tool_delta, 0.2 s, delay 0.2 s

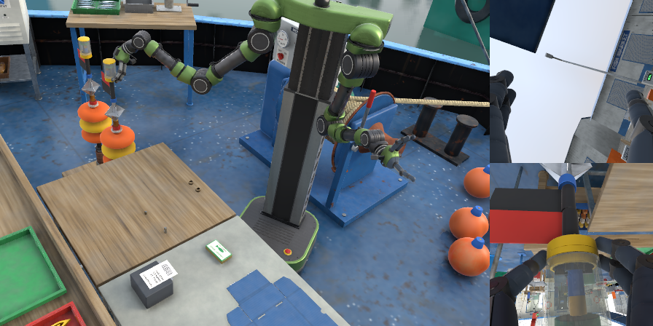R -551 1022 1857, -41 79 -46, 74 -1 -67, 50, tips 0 -33 145, 12 34 146, -12 34 146. L 687 880 1193, 25 -58 -77, 18 81 -56, 126, tips 0 75 145, 12 -74 147, -12 -74 147. Base. Camera 2178, 6 63 78, 100 -10 0

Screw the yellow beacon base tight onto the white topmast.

R498502500575498596485t500514497i500489498m500489498 L501500500500500500500 B500500500
